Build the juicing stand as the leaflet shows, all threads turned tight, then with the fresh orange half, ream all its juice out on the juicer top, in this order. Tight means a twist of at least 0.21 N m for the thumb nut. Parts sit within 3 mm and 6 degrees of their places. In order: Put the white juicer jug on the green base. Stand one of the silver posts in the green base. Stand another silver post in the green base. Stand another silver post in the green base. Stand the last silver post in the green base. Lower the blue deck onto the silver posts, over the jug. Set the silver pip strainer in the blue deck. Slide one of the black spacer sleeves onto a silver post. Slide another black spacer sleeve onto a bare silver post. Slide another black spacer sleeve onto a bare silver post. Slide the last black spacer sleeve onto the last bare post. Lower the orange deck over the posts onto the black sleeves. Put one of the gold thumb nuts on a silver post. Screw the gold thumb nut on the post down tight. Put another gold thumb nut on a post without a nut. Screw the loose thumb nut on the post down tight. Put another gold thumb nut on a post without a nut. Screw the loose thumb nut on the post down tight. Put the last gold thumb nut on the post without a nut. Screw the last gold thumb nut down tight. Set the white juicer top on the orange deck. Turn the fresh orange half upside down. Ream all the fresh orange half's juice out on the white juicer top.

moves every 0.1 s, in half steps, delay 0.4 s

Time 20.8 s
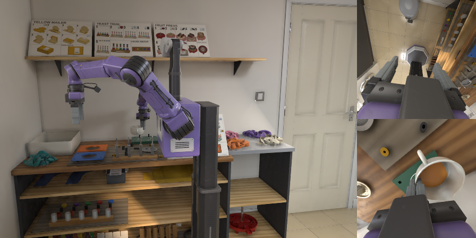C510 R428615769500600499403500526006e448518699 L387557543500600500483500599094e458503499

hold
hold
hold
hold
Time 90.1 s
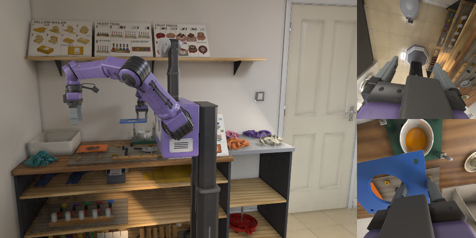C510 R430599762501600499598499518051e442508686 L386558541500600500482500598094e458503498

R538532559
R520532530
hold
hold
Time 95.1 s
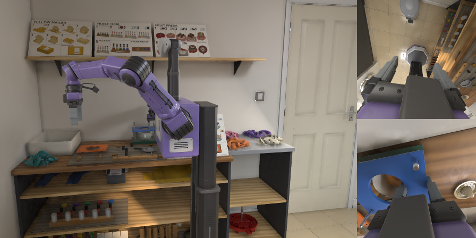C510 R446621788500600501598499518051e449535709 L386558541500600500482500598094e458503498

R500486500
R500464500
R500432500
R501406498500500500503
R498400490500504500500
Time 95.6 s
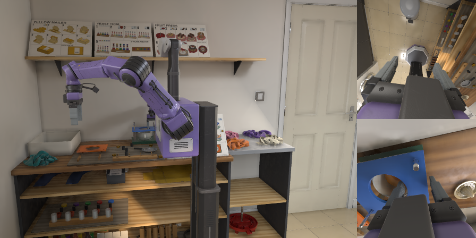C510 R446621788501600501598499518067e449535709 L386558541500600500482500598094e458503498

R494416478500512500500
R489446463500524500500
R485472453500534500500
R482488445498542499500
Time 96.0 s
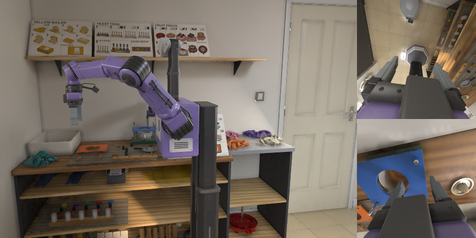C510 R446611788500600501598499518070e449531707 L386558541500600500482500598094e458503498

R483494441498546499500e461468453
R482498440497546501500
R482500438499546502500
R480504438500544500500
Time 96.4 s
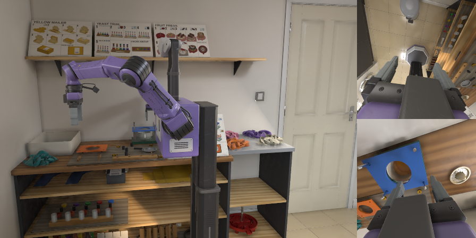C510 R444599783500600501600500506070e447522701 L386558541500600500482500598094e458503498

R481508436500544500500
R480516429498544499500
R477528421497544501500
R474536416498544499500
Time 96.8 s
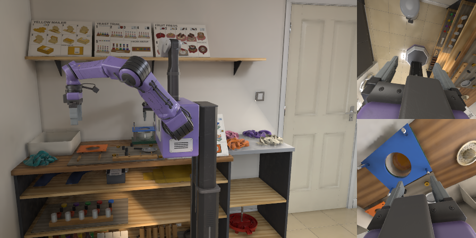C510 R441599772500600500597500478070e440516693 L386558541500600500482500598094e458503498

R475540414500544500500e460494440
R475540420500544500500
R480536429500544500500
R480532438499544502500
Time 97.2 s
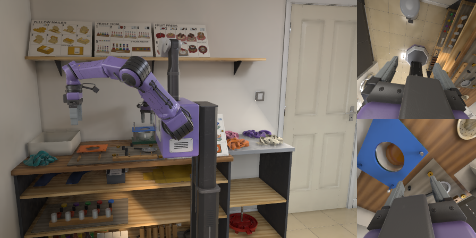C510 R438601762500600501589500455070e434512683 L386558541500600500482500598094e458503498

R483530443499546502500
R484530444500546500500
R483530443498546499500
R483530443500546500500
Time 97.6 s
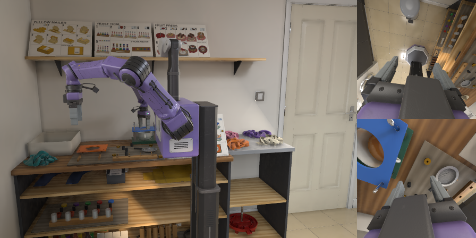C510 R433609745500600501571500430070e428511673 L386558541500600500482500598094e458503498

R483530443499546502500e479508463
R483530443500546500500
R484530444500546500500
R483530443500546500500
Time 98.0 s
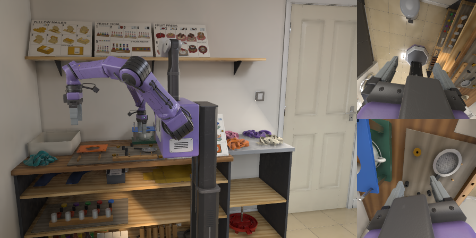C510 R430614737500600501552500414070e424511666 L386558541500600500482500598094e458503498

R483530443499544502500
R484528446499542502500
R486526451500540500500
R489520463500530500500
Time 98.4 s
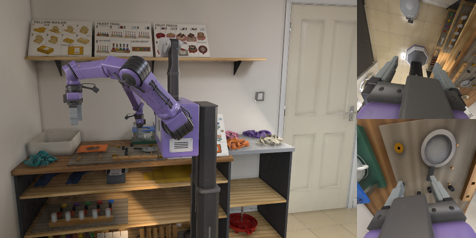C510 R427620725500600501522501402070e420513659 L386558541500600500482500598094e458503498

hold
hold
hold
hold
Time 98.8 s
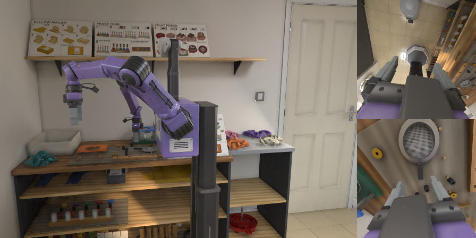C510 R424624717500600501498501400070e419513653 L386558541500600500482500598094e458503498

hold
hold
hold
R500500500500502500500
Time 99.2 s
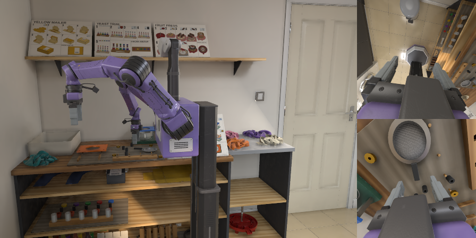C510 R423626713500600501488501401070e418514652 L386558541500600500482500598094e458503498

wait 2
R500518500498500499473
R500538500498500499461e487522521
R499552502e484530528
R499554502e486530529
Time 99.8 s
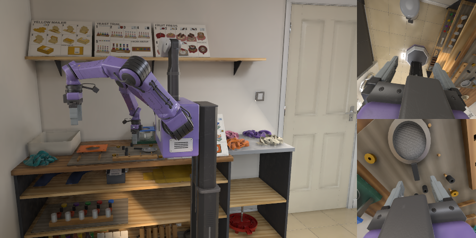C510 R423626713500600501487500401070e418514652 L386558541500600500482500598094e458503498

R500548500e489524526
R501540498
R500526500
R500512500
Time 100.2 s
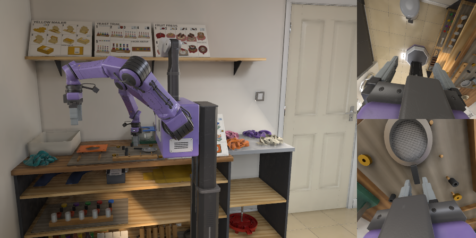C510 R423633713500600500487500401031e416517655 L386558541500600500482500598094e458503498

hold
hold
R501500498500500500469
hold
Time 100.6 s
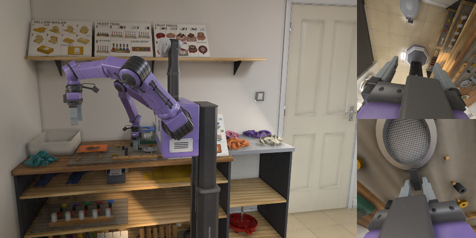C510 R423639713500600500487500401031e415521659 L386558541500600500482500598094e458503498

hold
hold
R500494500
R500474500
R501448503
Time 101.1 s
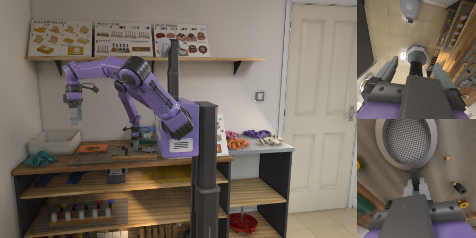C510 R423640713500600500487500401017e415521660 L386558541500600500482500598094e458503498

R502422505
R502406510500498500500e520462456
R505412515500488500500e519468465
R504428521498478499500
R504442526498466499500
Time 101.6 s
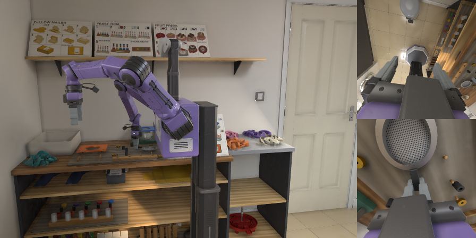C510 R423636713500600500487500401017e416518658 L386558541500600500482500598094e458503498

R505450530500458500500
R508454534500454500500
R508456534500454500500
R509458536501454498500
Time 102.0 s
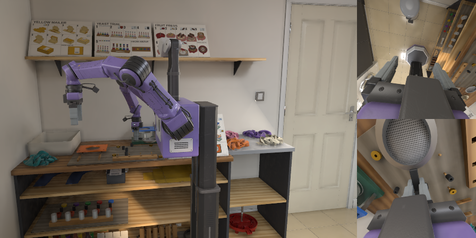C510 R423622715500600500491500400017e419512651 L386558541500600500482500598094e458503498

R508458538501452498500e513490516
R507460540500452500500e512492518
R509460541500454500500e515490521
R509462541500454500500
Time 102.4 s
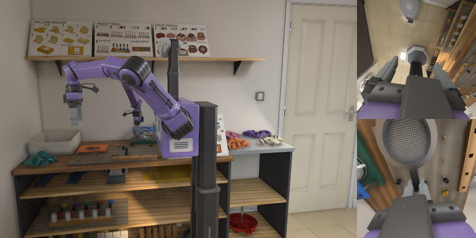C510 R424612721500600499520500402017e423508653 L386558541500600500482500598094e458503498

R511464541500454500500
R509468541500454500500
R509474541500454500500
R508478542500454500500
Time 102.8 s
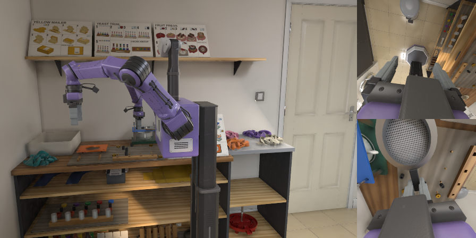C510 R426605728500600500548500412017e425507657 L386558541500600500482500598094e458503498

R508482542501454498500
R508488544500454500500
R508494542502454501500
R509498545502454501500e512506538
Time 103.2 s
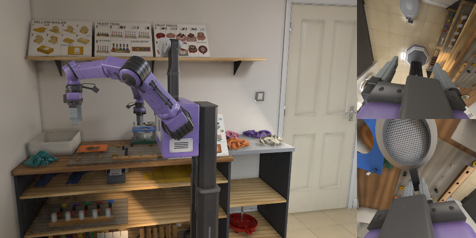C510 R427599736500600499571500429017e429504662 L386558541500600500482500598094e458503498

R509500545502454501500
R509500545501452498500
R510502543500452500500
R510504543500454500500
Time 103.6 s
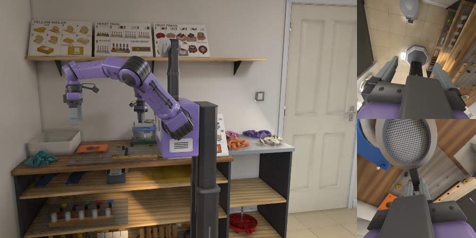C510 R429597743500600499588499452017e433504669 L386558541500600500482500598094e458503498

R509506541500454500500
R507512540502454501500
R507520535502456501500
R507536529502466501500
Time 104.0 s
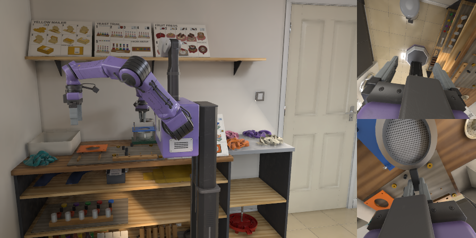C510 R430597751500600500598499480017e436505676 L386558541500600500482500598094e458503498

R505550524501478498500
R503556514
R501552507
R499534502502500501500
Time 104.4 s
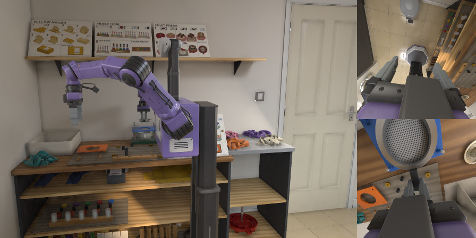C510 R432599758500600500600500508017e439508683 L386558541500600500482500598094e458503498

R500516500
hold
hold
hold
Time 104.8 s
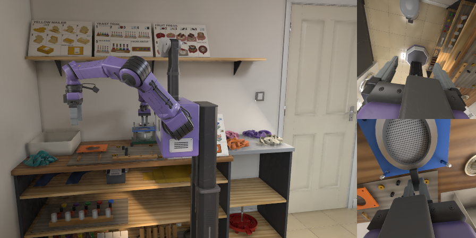C510 R432608762501600500598499518017e440512689 L386558541500600500482500598094e458503498

hold
hold
hold
hold
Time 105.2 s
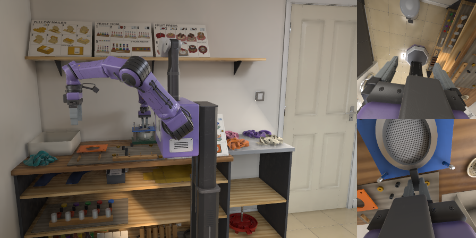C510 R432610762500600500598499518017e439513690 L386558541500600500482500598094e458503498

hold
R501510498
R501520498497500501500
R502528496
R501528498e494516510
R500524500
R500520500
R500512500
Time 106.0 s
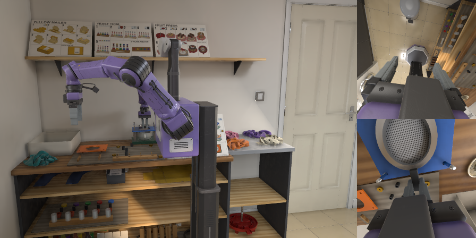C510 R433612762500600500598500518017e439513690 L386558541500600500482500598094e458503498

hold
R501502498
hold
hold
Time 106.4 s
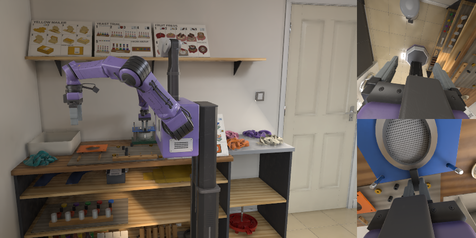C510 R432616762500600499598500518017e439516692 L386558541500600500482500598094e458503498

R501502498498500499513
hold
hold
hold
R500486500500500500503
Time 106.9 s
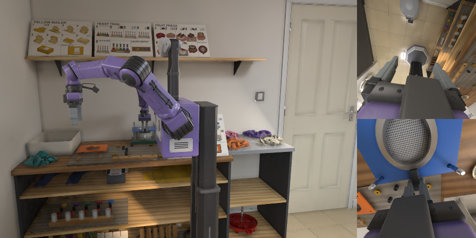C510 R432617762500600500598500518017e438516692 L386558541500600500482500598094e458503498

R500462500
R495442485500504500500
R488438456500512500500
R477458421499520502500
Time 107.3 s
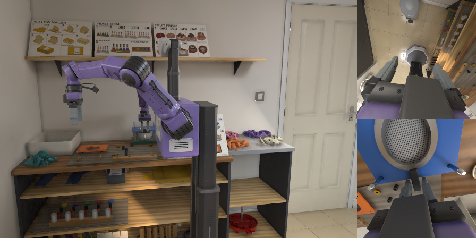C510 R433617761500600499598500518030e438516692 L386558541500600500482500598094e458503498

R468490396500528500500
R463518381498534499500
R462536378498540499500
R464542379498546499500e463490417
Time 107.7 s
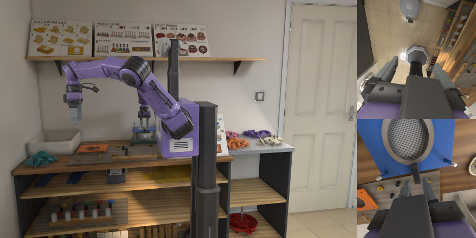C510 R432610759500600499599500515033e438512687 L386558541500600500482500598094e458503498

R466544380500548500500e463496417
R466544380500548500500
R464544379500546500500
R464544379500546500500
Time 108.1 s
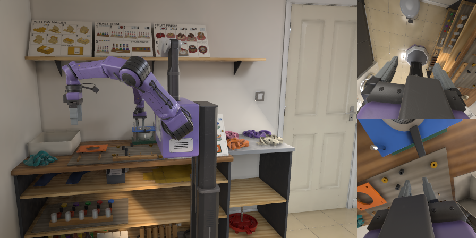C510 R426610740500600500600500496033e434505673 L386558541500600500482500598094e458503498

R466544380500548500500
R467544382500548500500
R467544387499546502500e486512429
R471538399499540502500
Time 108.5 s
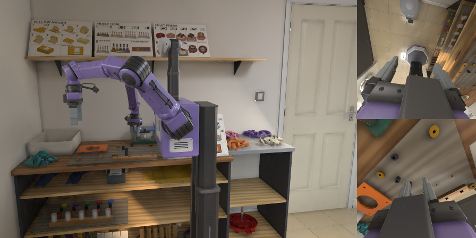C510 R419618718500600500594500467033e428505658 L386558541500600500482500598094e458503498

R477530421497530501500
R485518448498520499500
R491510475
hold
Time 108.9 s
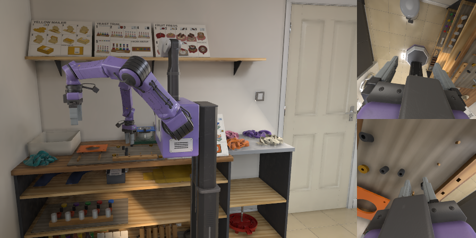C510 R413626697500600501581500441033e425506645 L386558541500600500482500598094e458503498

hold
hold
hold
hold
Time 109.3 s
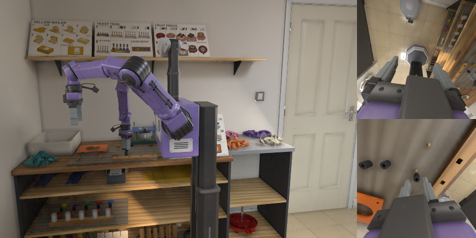C510 R410630687500600500571500430033e423508638 L386558541500600500482500598094e458503498

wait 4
R502520501
R502542501499502502500
R502554501
R499550502
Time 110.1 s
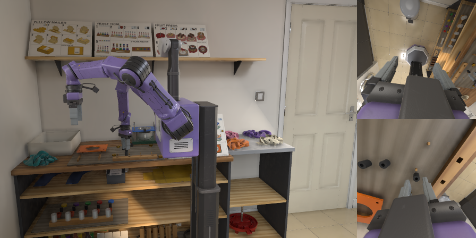C510 R410630686500600500571500429033e423508638 L386558541500600500482500598094e458503498

R499532502
R500516500
hold
hold
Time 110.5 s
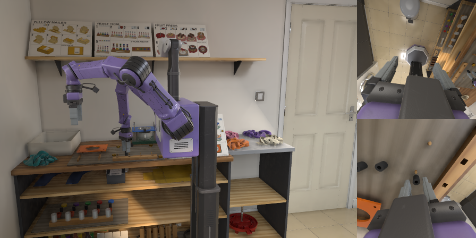C510 R410636686500600500570500429033e421510643 L386558541500600500482500598094e458503498

hold
R500500500500500500467
hold
hold
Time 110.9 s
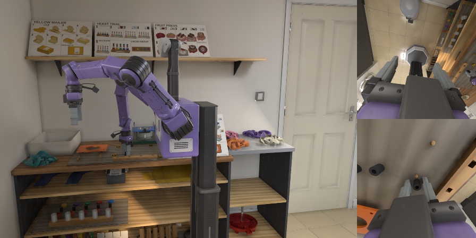C510 R410640686500600500570500429033e419512646 L386558541500600500482500598094e458503498

hold
R500494500
R501476503
R503452508
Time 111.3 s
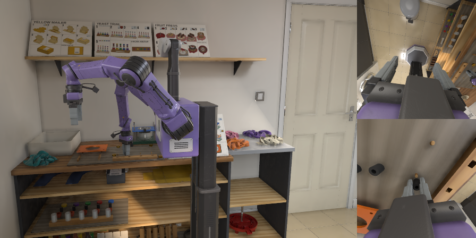C510 R410640686500600500570500429019e419512646 L386558541500600500482500598094e458503498

R515436532e523474477
R531430561
R544436588
R550446603
R553452611
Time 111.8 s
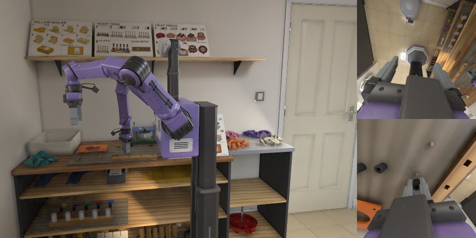C510 R410635687499600500570500429019e421510644 L386558541500600500482500598094e458503498

R553452613
R553450611e509500556
R553448611
R554450609
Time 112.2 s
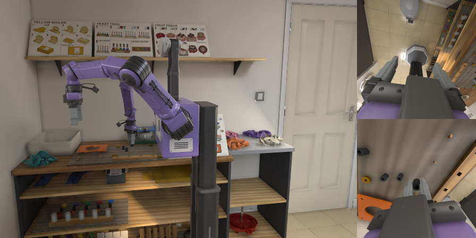C510 R417624702499600499570500429019e425506647 L386558541500600500482500598094e458503498

R553450611
R555452612
R555450612
R553450611
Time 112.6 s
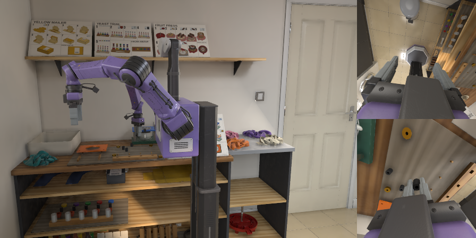C510 R426616720499600499570500429019e427505658 L386558541500600500482500598094e458503498

R553450611e527518570
R552452608
R552452608
R551454606
